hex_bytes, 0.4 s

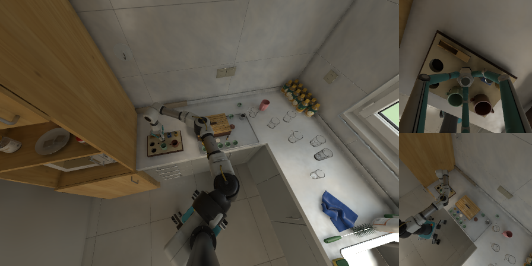R -327 993 556, 0 100 -1, 98 0 19, 32, tips 0 -23 199, 20 11 199, -19 11 199. Base. Head -46 59. Camera 1074, 0 86 51, 100 0 0

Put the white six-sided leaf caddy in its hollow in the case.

7F78067FB800800800E66800800800800800800800800800800800800800800
